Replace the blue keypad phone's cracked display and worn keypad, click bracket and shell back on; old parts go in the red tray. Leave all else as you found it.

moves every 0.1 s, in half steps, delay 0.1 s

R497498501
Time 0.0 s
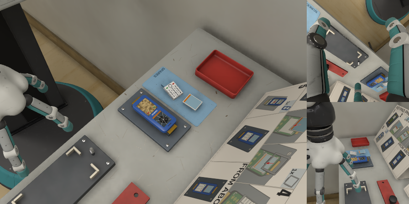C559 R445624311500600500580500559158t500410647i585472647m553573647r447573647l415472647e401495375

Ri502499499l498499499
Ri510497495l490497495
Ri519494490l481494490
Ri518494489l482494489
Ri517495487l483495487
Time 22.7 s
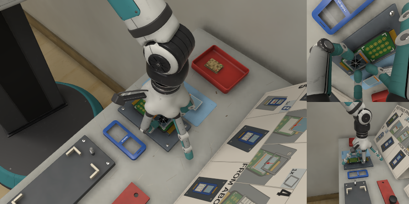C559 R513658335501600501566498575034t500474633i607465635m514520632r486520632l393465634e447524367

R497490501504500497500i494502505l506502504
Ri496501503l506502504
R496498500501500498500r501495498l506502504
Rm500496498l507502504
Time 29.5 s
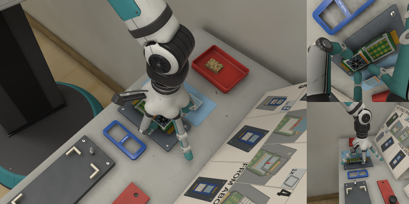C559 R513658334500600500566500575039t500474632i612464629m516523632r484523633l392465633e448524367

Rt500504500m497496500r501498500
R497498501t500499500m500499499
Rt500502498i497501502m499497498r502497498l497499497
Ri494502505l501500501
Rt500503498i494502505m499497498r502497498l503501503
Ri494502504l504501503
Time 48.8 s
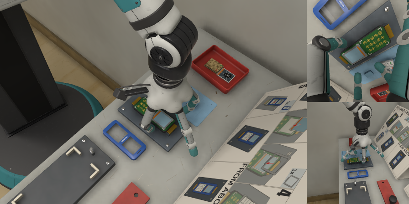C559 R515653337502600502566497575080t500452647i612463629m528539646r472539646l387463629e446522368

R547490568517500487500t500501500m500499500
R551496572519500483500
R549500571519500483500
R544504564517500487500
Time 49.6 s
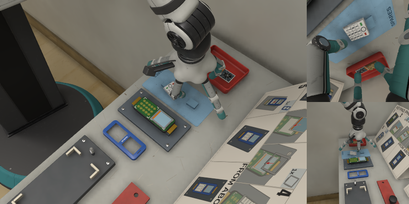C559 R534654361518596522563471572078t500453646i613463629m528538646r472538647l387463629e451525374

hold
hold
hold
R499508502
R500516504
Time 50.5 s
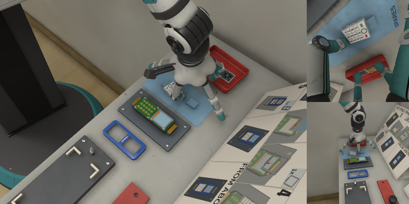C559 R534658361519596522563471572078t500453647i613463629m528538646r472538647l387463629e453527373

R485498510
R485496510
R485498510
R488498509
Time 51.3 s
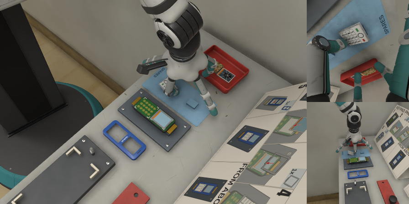C559 R530657365519596522563471572078t500453647i613463629m528538646r472538647l387463629e450523375

R501480498
hold
hold
hold
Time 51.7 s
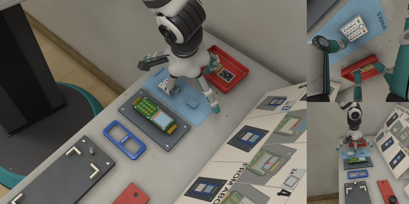C559 R531654365519596522563471572078t500453647i613463629m528538646r472538647l387463629e450522375

R487494499495502504500t500502500m499499500r501499500
R476492498490506510500t500505497m497496498r503496497
R465492496485512514500t500508493m495494494r505493493
R457498494482514520500t500510490m494492491r506492490
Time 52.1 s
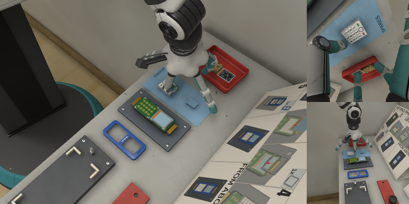C559 R528653364516597518566476571074t500456646i613463629m527536646r473537646l387463629e449521377

R456506493479514520500t500510490m494492489r506492490
R459514495480514519500t500504495m497496494r503496494
R471524498486508513500t500501498m497497496r503496496
R485532498493504508500m498497498
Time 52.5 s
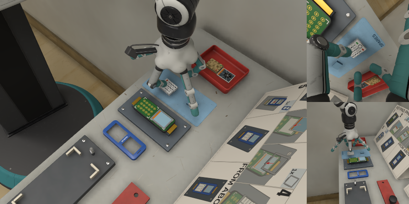C559 R519656363502600502576497565050t500467634i613463629m520527634r481526634l387464629e449520381

R496522500t500500499
R497506501500500500500t500502499
Rt500503499
Rt500500501i499500501m499499499r501498499l501500501
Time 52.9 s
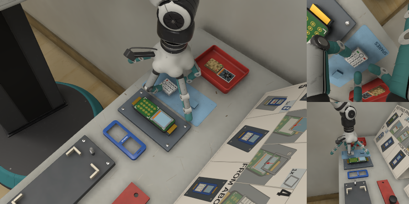C559 R518660362500600500576500565046t500468633i613463629m518524633r482524633l387464629e451522380

R498498499t500499500i499500500m499500500r500499500l500500501
R499500497500496500500t500499500m499500500
R499504497498490499500t500504498i498501502m498497499r502498499l503501503
R498508499498488499500t500507496i497501503m496495497r504495497l505502505
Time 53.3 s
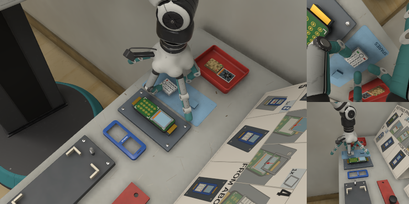C559 R518660362500600500575500566044t500468633i611464630m517524632r482523632l388464630e451522380

R497510501500490500500t500502499i501500499m501501500r500501500l499499498
R498510499500494500500t500499501l497499497
R497510498r498503502
R497506501m501501501
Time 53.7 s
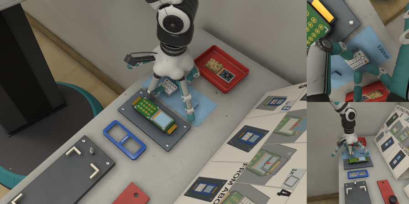C559 R518663362500600500571500571041t500471632i612464630m517523632r483523632l388464630e452524380

hold
hold
hold
Rt500504500m498497500r502497500
Rt500506500m497496500r503496500
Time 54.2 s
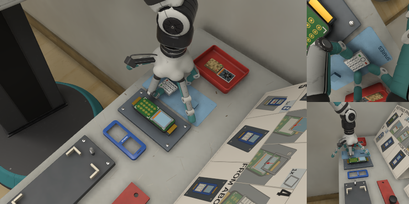C559 R518663362500600500571500571041t500472633i612464629m517523633r483523633l387463629e453524380

Rm497496500r503496500
Rt500500499m500499500r500499500
Rt500502498i500500501m499498498r501498498l502501502
Rt500504497i497501503m499497497r501497497l506502505
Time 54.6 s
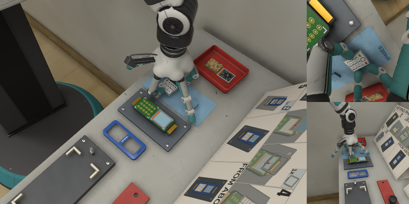C559 R518663362500600500571500571037t500474633i613463629m515522633r485522633l387463629e453524380

R497496501t500504498i494502505m499497498l506502505
R497492501i494502505l506502505
R497488501i494502505r501497499l506502505
R497484501i494502505l506502505
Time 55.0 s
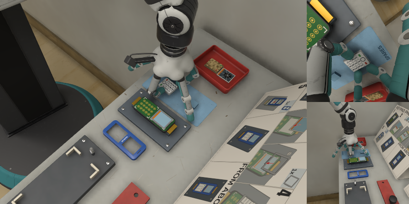C559 R518662362500600500571500571037t500474633i606465634m515522632r485521632l395466636e452523380

R497486501i494502504l506502504
Ri494502504l506502504
Ri494502504
R498498499i494502504l505501503
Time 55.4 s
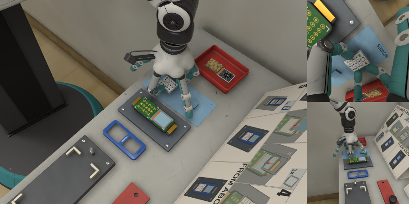C559 R518661362500600500571500571037t500474633i600468639m515522632r485521633l401468640e451522380

Rt500505497i494502503m500497499r500496499
hold
R496496500
R496486500
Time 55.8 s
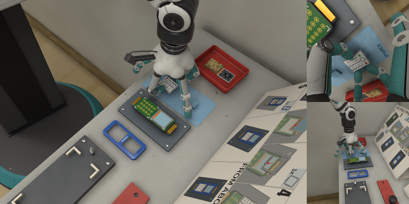C559 R518661362500600500571500571037t500474633i593470643m515522632r485521633l405469642e451522380

R494474494
R487466483500510500500
R476466470500520500500
R465474453500528500500
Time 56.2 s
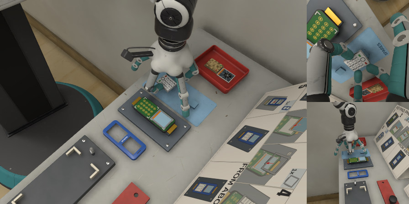C559 R516655359500600500574500567037t500474633i593470643m515522632r485521633l405469642e449520380

R455482440500534500500
R453492437500538500500
R455500440500538500500
R465504455500538500500
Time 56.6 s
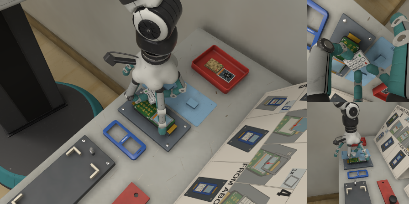C559 R506653345500600500591500542037t500474633i593470643m515522632r485521633l405469642e442516373

R477504471498540499500
R487502486497546501500
R495500497499554502500m501497499r499496498l501501500
R497498501500568500500
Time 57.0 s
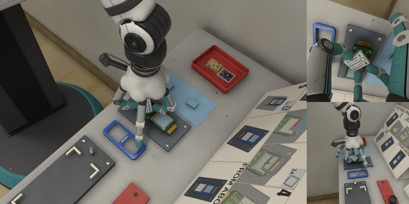C559 R503654341500600500600500508037t500474633i593470643m515522632r485521633l406469643e441516371

R498498499498578499500
R498498499500582500500
R497498501500584500500
R497498501500586500500
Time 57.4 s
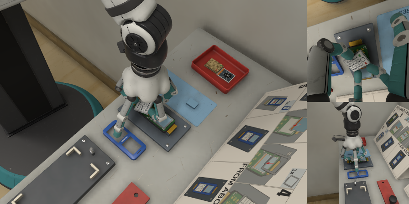C559 R503654341499600500590500456037t500474633i593470643m515522632r485521633l406470643e441516371

R497498501500584500500
R497498501498584499500
R497498501498586499500
R497496501501586498500
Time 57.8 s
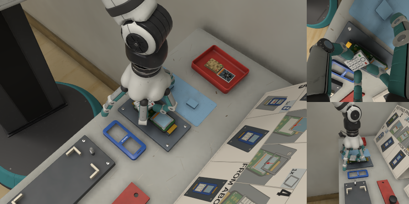C559 R503654341499600499545500411037t500474633i593470643m515522632r485521633l406470643e442516371

R498496499501584498500
R497498498500584500500
R497498501500582500500
R497498501500572500500
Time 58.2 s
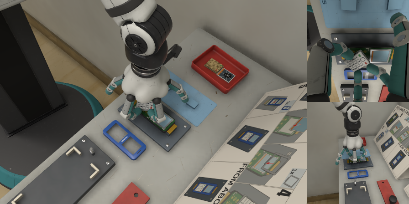C559 R503654341499600500482500402037t500474633i593470643m515522632r485521633l406470643e441516371

R497498501500560500500
R497502501500550500500
R497506501500540500500
R497506501498526499500
